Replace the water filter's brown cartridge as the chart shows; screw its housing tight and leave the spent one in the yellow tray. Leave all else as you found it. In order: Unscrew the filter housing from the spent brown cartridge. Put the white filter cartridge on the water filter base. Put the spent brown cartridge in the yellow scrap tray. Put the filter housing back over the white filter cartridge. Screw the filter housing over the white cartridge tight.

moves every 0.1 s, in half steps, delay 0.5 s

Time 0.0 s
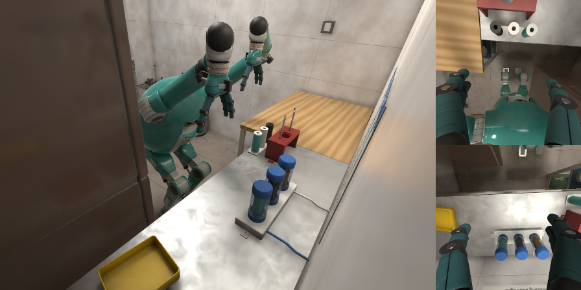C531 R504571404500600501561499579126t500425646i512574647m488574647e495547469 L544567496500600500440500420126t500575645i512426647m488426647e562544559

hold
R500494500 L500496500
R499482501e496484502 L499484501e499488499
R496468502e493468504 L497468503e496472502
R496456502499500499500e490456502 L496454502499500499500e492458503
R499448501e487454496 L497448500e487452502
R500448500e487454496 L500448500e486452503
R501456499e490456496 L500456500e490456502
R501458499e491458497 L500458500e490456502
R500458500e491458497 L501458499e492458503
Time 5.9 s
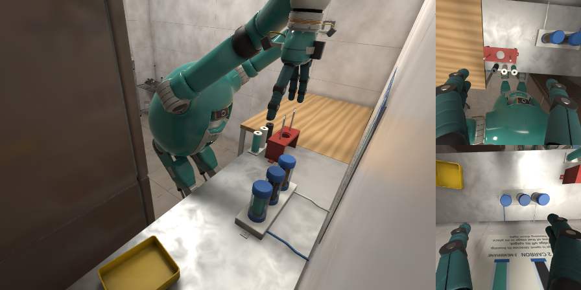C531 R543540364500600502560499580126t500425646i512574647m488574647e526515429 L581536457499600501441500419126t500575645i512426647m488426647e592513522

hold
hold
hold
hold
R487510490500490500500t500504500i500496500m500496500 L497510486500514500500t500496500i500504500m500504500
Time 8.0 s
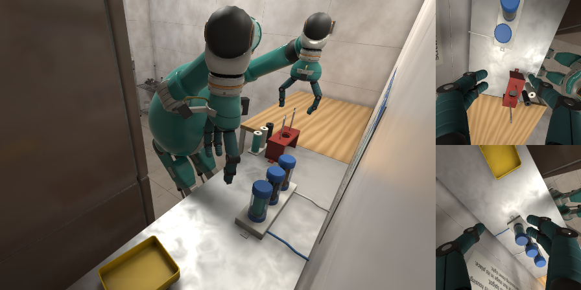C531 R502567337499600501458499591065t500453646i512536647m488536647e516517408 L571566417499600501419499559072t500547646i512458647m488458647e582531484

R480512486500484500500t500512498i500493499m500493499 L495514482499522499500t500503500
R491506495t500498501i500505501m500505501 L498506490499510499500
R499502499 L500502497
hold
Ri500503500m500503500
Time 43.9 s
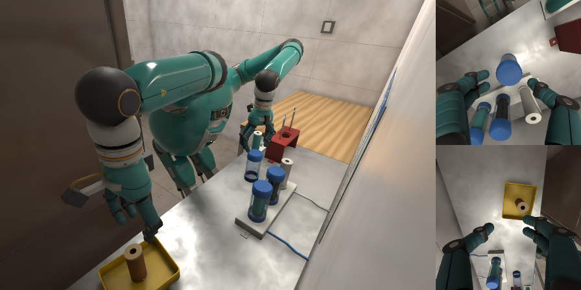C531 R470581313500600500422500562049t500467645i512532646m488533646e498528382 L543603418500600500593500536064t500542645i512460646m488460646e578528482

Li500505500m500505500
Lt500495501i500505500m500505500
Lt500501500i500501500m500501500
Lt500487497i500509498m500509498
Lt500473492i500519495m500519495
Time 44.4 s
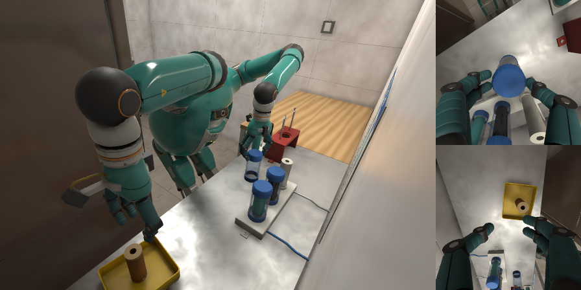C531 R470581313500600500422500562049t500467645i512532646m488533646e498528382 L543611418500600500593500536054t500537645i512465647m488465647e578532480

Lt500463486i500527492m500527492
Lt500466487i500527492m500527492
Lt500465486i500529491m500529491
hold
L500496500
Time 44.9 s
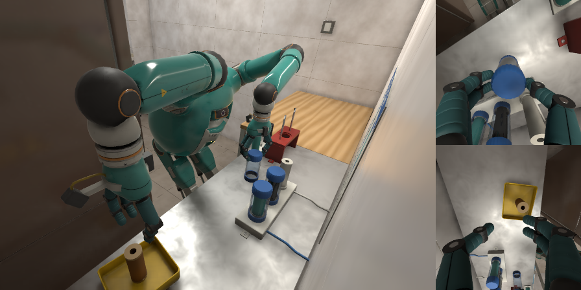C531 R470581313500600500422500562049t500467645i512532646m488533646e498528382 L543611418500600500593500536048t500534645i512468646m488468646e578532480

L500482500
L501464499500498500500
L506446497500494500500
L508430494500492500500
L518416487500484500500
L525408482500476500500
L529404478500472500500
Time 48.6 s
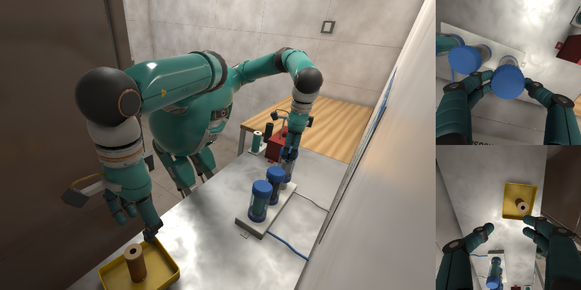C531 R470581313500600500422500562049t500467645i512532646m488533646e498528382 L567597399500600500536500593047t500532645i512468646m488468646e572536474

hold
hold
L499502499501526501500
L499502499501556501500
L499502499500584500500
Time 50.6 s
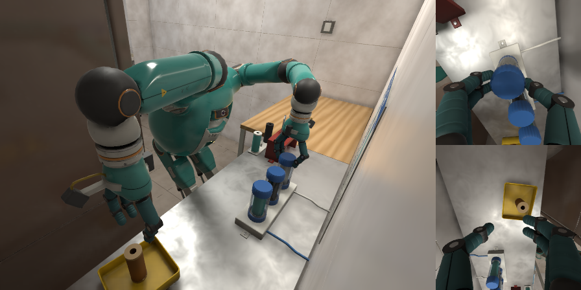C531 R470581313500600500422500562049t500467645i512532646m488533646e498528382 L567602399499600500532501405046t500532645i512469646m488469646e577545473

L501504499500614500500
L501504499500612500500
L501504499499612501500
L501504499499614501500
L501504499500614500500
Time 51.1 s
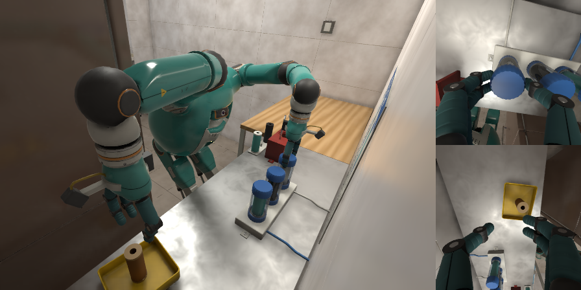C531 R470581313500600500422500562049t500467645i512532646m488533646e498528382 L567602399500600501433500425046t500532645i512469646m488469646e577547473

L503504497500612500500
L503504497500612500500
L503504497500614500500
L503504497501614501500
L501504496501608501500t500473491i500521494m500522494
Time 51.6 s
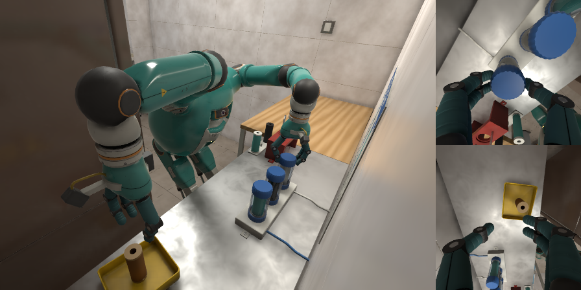C531 R470581313500600500422500562049t500467645i512532646m488533646e498528382 L567602399500600500402500520046t500533645i512469646m488469646e578549473

L501504496501586501500t500490498i500507499m500507499
L501504496500558500500t500501500i500499500m500499500
L500500497500530500500t500501500i500497500m500497500
L501498499500508500500t500502500i500496500m500496500
L501498499500486500500t500502500i500495500m500495500
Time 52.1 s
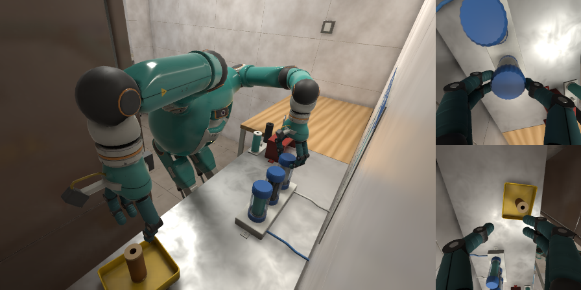C531 R470581313500600500422500562049t500467645i512532646m488533646e498528382 L567602399500600500467500595047t500533645i512469646m488469646e579551472

L501498499500464500500t500503500i500495500m500495500
L500498500500432500500t500503500
L500498500500404500500
L500500500500390500500
L500500500500388500500t500500501e497488503
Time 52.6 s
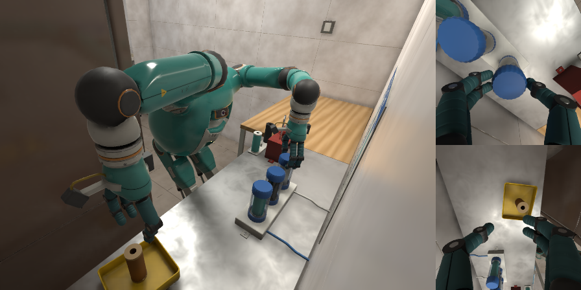C531 R470581313500600500422500562049t500467645i512532646m488533646e498528382 L567602399500600500490500600055t500538645i512465646m488466646e578552472

L500500500500386500500
L500500500499386499500t500499500
L500500500499388499500
L500500500500388500500
L500500500500386500500
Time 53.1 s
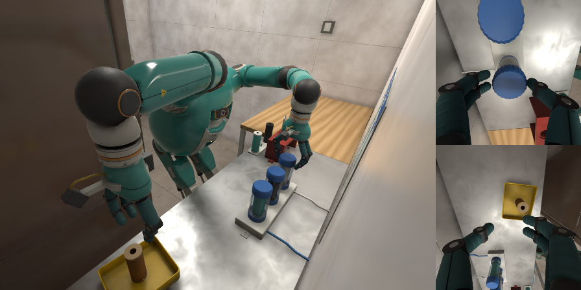C531 R470581313500600500422500562049t500467645i512532646m488533646e498528382 L567602399500600500419500559061t500541645i512462646m488462646e578550472

L500500500500386500500
L499500501500388500500
L500500500499388499500
L500500500499388499500
L500500500500386500500
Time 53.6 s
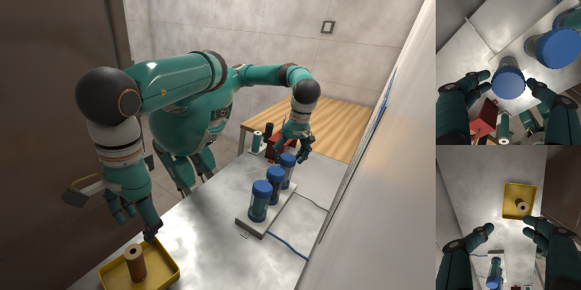C531 R470581313500600500422500562049t500467645i512532646m488533646e498528382 L567602399500600500409500459060t500539645i512462646m488462646e577548472

L500500500500386500500e494486503
L500500500500388500500
L500498500500388500500
L500500500500386500500
L500500500499386499500
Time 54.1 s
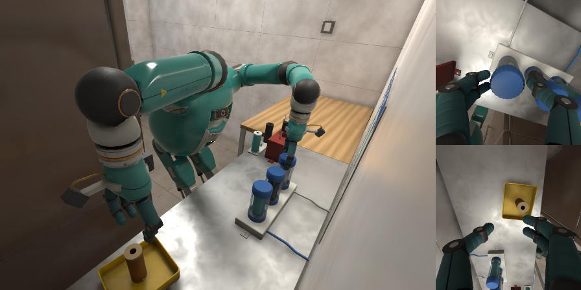C531 R470581313500600500422500562049t500467645i512532646m488533646e498528382 L567602399500600500490500400060t500539645i512462646m488462646e577546473

L500500500499388499500
L500500500500388500500
L500500500500386500500
L499500499499386501500
L500500500499390501500t500496500i500504500m500504500
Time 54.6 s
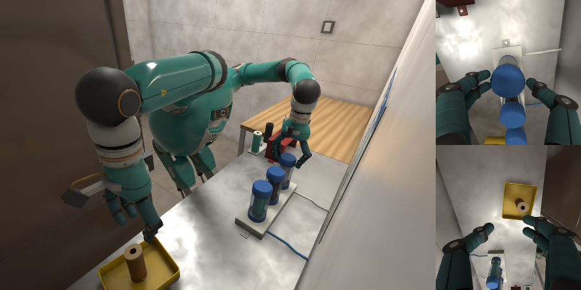C531 R470581313500600500422500562049t500467645i512532646m488533646e498528382 L567602399500600500581500442060t500539645i512462646m488462646e576543473

L500500500500408500500t500495500i500505500m500505500e489484500
L500500500500430500500
L500498500500460500500t500500501i500505500m500505500
Lt500501500i500504500m500505500
L497500500500498500500i500504501
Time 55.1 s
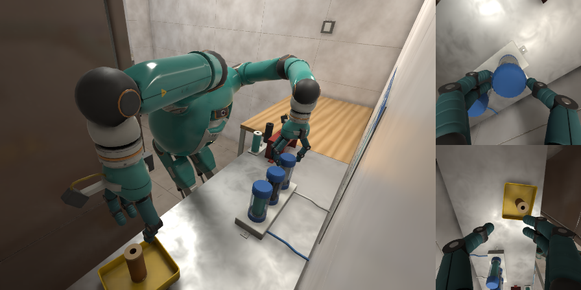C531 R470581313500600500422500562049t500467645i512532646m488533646e498528382 L567602399500600500591500541059t500539645i512462646m488462646e575540473

Lt500499499i500499500m500499500
Lt500485497i500508498m500508498
Lt500471492i500518495m500518495
L500500500t500463487i500527492m500526492
L500500500500504500500m500526492
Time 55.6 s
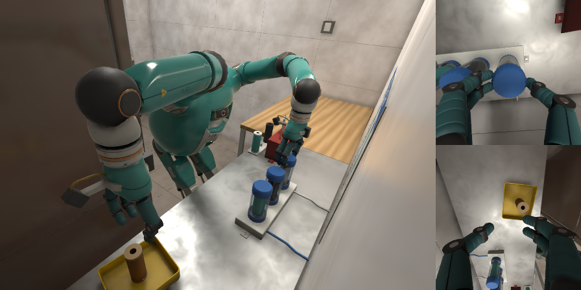C531 R470581313500600500422500562049t500467645i512532646m488533646e498528382 L567602399500600500573500569052t500538646i512468646m488469646e573539473

L497500500500526500500t500464487i500528492m500527492
L497500500500554500500
L499500501500584500500
L500500500501604499500i500528491
L500500500501610499500
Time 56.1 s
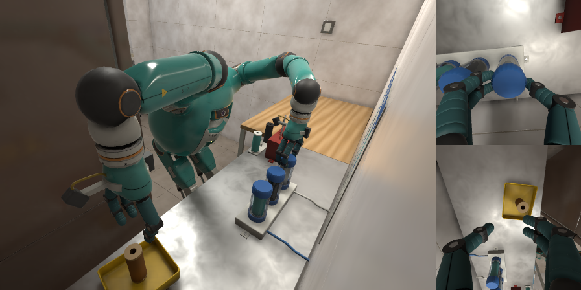C531 R470581313500600500422500562049t500467645i512532646m488533646e498528382 L567602399500600500574500568047t500534645i512469646m488470646e573539473

L500500500500612500500
L501500501500612500500
L503500500501612499500
L503500500501612499500
L503500500500612500500
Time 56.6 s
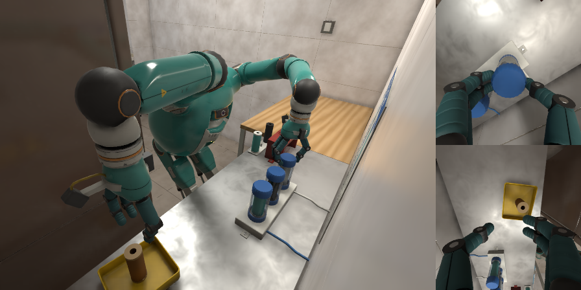C531 R470581313500600500422500562049t500467645i512532646m488533646e498528382 L567602399500600500600500498047t500534645i512469646m488470646e575541473

L504500498499612499500
L504500498499612499500
L504500498500612500500
L506502497500612500500
L504502496499612499500
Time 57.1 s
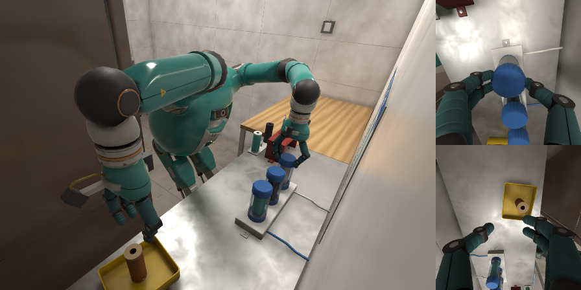C531 R470581313500600500422500562049t500467645i512532646m488533646e498528382 L567602399499600501548501412047t500534645i512469646m488470646e576545473

L504502496497612500500t500466487m500528490
L504502496499612501500
L504502496500612500500
L503502494500612500500
L503502494499612501500
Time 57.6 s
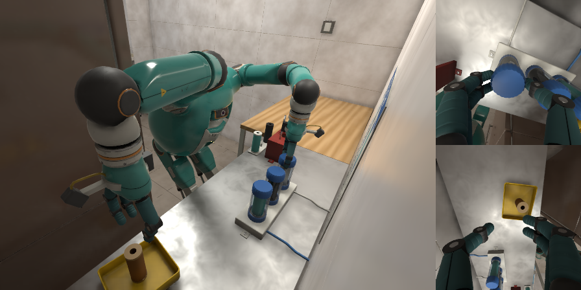C531 R470581313500600500422500562049t500467645i512532646m488533646e498528382 L567602399500600501449501414047t500534645i512469646m488470646e577547473

L501502493499612501500
L501502493499612501500
L500502494499612501500
L500502494499612501500
L497502494500612500500
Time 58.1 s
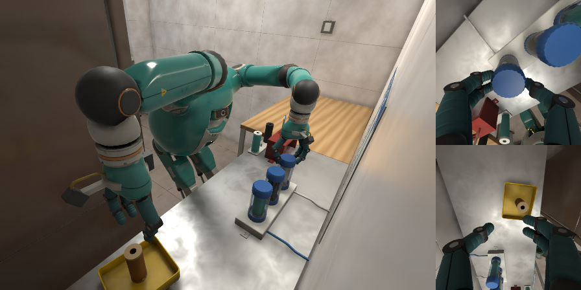C531 R470581313500600500422500562049t500467645i512532646m488533646e498528382 L567602400500600501400500500047t500534645i512469646m488470646e578550473

L497502494500608500500t500473492i500522494m500521494
L497502497500586500500t500490499i500508499m500507499
L497502497500560500500t500501500i500499500m500499500
L497502497501530501500t500502500i500498500m500498500
Lt500502500i500497500m500497500
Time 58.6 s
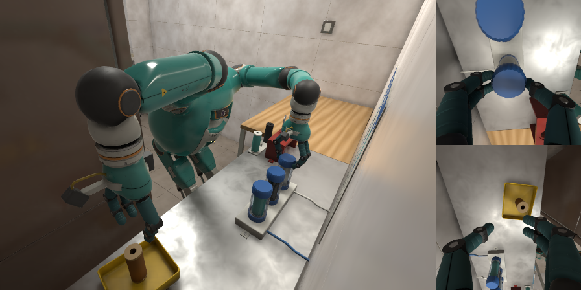C531 R470581313500600500422500562049t500467645i512532646m488533646e498528382 L568603399500600500449500586047t500534645i512469646m488470646e579552473

L497502500500486500500t500503500i500496500m500496500e500494500
L499500499500464500500t500503500i500495500m500493500
L500498500500432500500t500503500m500495500
L500502500500404500500t500501500i500497500
L500500500499390499500t500499500
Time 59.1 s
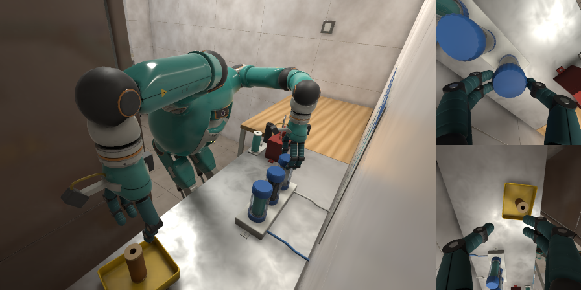C531 R470581313500600500422500562049t500467645i512532646m488533646e498528382 L567603399500600500494500600053t500538645i512467646m488468646e579552472

L500500500499388499500t500499500
L500498500500388500500
L500500500500386500500
L500500500500386500500
L500500500500388500500e497486506
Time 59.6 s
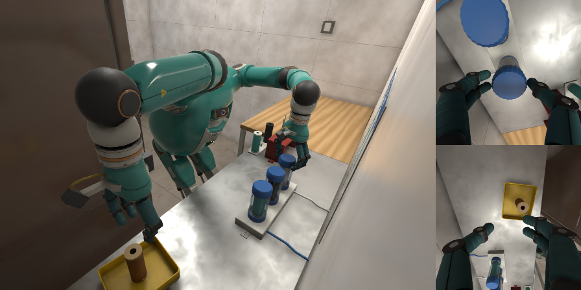C531 R470581313500600500422500562049t500467645i512532646m488533646e498528382 L567603399500600500433500574061t500540645i512462646m488462646e578551472

L500500500499388499500
L500498500499386499500
L500498500499386501500
L503500500500388500500
L500500500500388500500
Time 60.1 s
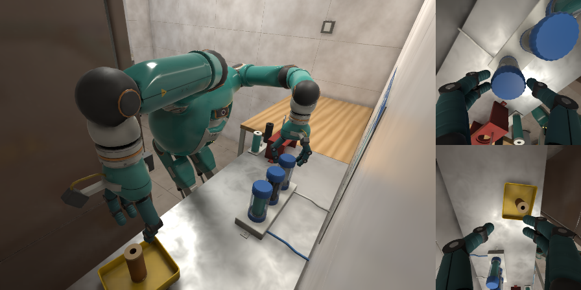C531 R470581313500600500422500562049t500467645i512532646m488533646e498528382 L567603399500600500402500479060t500540645i512462646m488462646e578549472

L499500499500386500500
L500500500500386500500
L500500500500388500500
L500500500500388500500
L500500500500386500500
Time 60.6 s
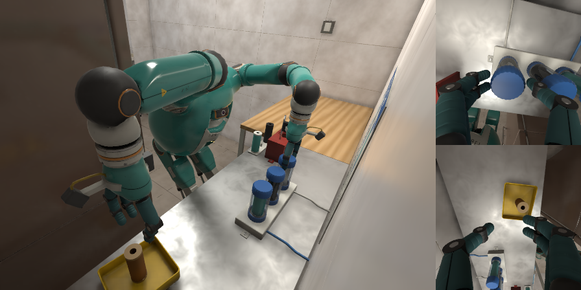C531 R470581313500600500422500562049t500467645i512532646m488533646e498528382 L567603399500600500469500405060t500540645i512462646m488462646e577547473

L500500500500386500500
L500500500499388499500
L500500500500388500500e492484500
L500500500500390500500t500496500i500504500m500504500
L500498500500406500500t500495500i500505500
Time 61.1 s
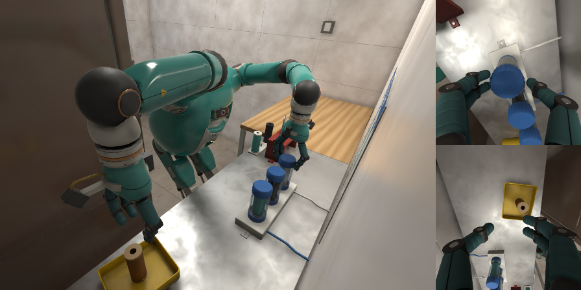C531 R470581313500600500422500562049t500467645i512532646m488533646e498528382 L567603399500600500567500426060t500540645i512462646m488462646e576545473

L500500500500428500500t500495500m500505500
L500500500500460500500t500499500i500505500m500504500
Lt500501500i500501500m500504500
Li500499500m500504500
L500500500500500500500i500499500m500504500
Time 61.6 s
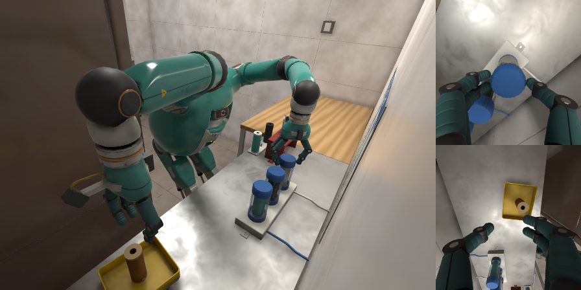C531 R470581313500600500422500562049t500467645i512532646m488533646e498528382 L567603399500600500599500516056t500537645i512464646m488465646e575541473

Lt500499500i500501500m500500501
Lt500486497i500511498m500509498
L500500500500504500500t500472492i500521495m500519495
L500500500500528500500t500464487i500528492m500527491
L500500500500554500500
L500500500500580500500t500465487i500528492m500528491
L500500500500598500500
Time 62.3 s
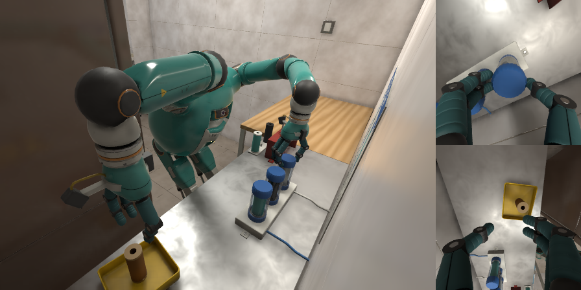C531 R470581313500600500422500562049t500467645i512532646m488533646e498528382 L567603399500600500594500533052t500537645i512466646m488469647e574541473

L500500500500606500500
L501500501500608500500
L503500500500608500500
L503500500501608499500
L503500500499608499500
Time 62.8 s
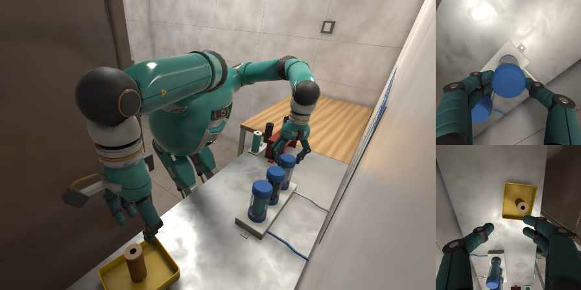C531 R470581313500600500422500562049t500467645i512532646m488533646e498528382 L567603399500600500599500488047t500534645i512469646m488470646e576543473

L503500500499608499500
L504500498500608500500
L504500498500608500500
L503500497500608500500
L504502496499606499500
